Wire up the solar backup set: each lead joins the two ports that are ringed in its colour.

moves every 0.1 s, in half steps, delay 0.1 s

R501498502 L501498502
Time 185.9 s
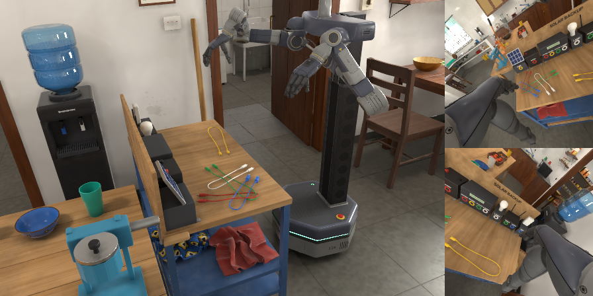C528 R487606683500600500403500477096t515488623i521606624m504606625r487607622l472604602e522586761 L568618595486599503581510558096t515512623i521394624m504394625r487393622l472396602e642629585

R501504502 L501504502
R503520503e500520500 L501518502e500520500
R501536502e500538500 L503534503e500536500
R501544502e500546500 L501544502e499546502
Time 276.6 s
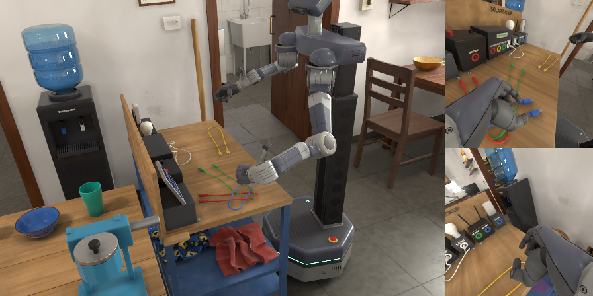C528 R485667709452558434419500559012t517528606i517566608m506544574r490540566l479540559e591635777 L517687549532567567590500457015t515475624i515432625m506457574r490459566l479461559e583657549

L518504540500494500500e536530522
L529508555500494500500
L532514560502494501500
L521530545502494501500
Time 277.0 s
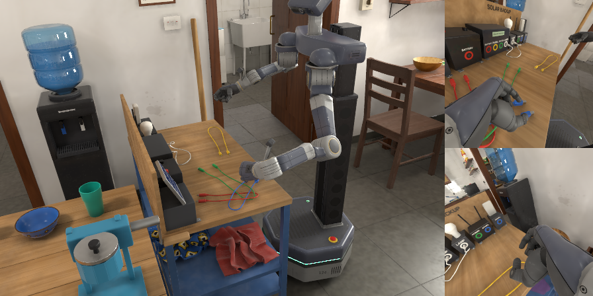C528 R485667709452558434419500559012t517528606i517566608m506544574r490540566l479540559e591635777 L521688558529567568592500461015t515475624i515432625m506457574r490459566l479461559e590663553

L512544526
L506544510
L502538501
L502528501
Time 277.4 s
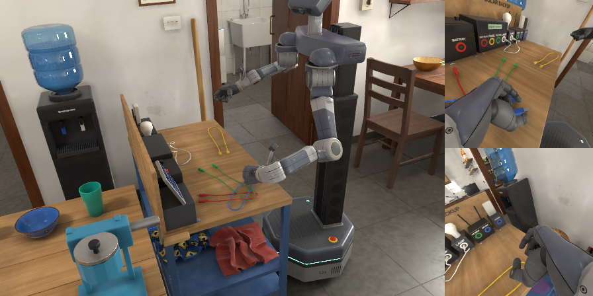C528 R485667709452558434419500559012t517528606i517566608m506544574r490540566l479540559e591635777 L523697563528567569593500463015t515475624i515432625m506457574r490459566l479461559e594670561

L502518501
L502510501
L500506500
L499506496
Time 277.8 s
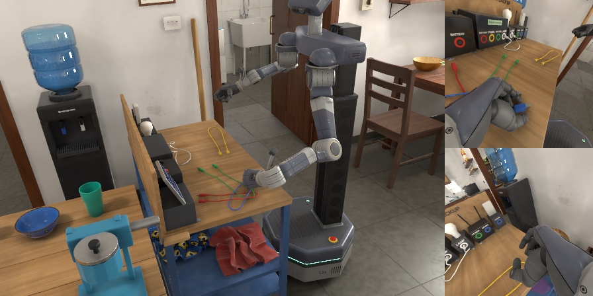C528 R485667709452557434419500559012t517528606i517566608m506544574r490540566l479540559e591635777 L523701563528567569593500463015t515475624i515432625m506457574r490459566l479461559e593670561

L500504494
L499504496l500500501
hold
hold
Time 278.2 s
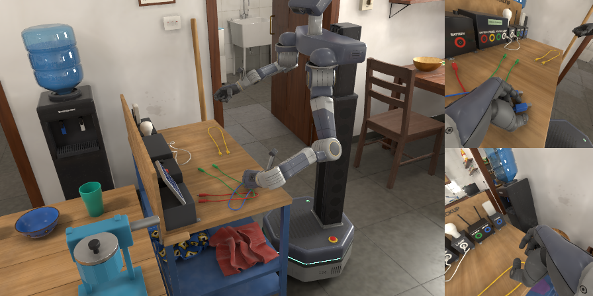C528 R485667709452557434419500559012t517528606i517566608m506544574r490540566l479540559e591635777 L523701563528567569593501462015t516475624i515432625m506457574r490459566l479461559e593670561

L499502496t499495500i499503500
L500500494
L500500494t499495500i500504500
Lt500495500i501505500
